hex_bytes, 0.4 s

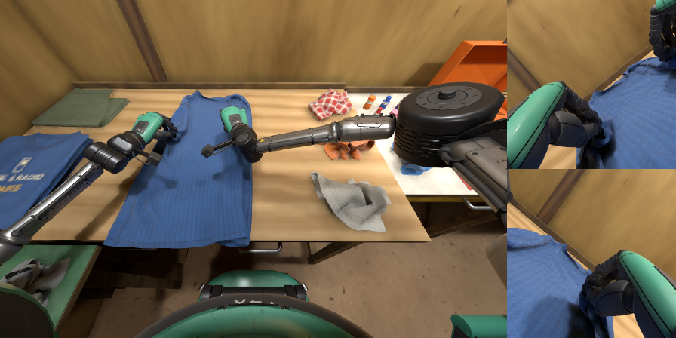R -92 394 477, -21 77 60, -26 -63 73, 0, tips 16 52 119, 22 56 125, 3 55 125, -13 50 122, -28 52 109. L -277 394 447, 15 78 61, -20 62 -75, 0, tips 14 -43 124, 21 -49 125, 6 -48 126, -12 -47 122, -28 -49 110. Base. Head 0 46. Camera 1267, 0 81 59, 100 0 0

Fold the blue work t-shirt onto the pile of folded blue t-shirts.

7838E8718800800800FF78008008008058038098008008008008008007FF7E980077E6F4736800800800FFF800800800800800800800800800800800800800800800800800800800800
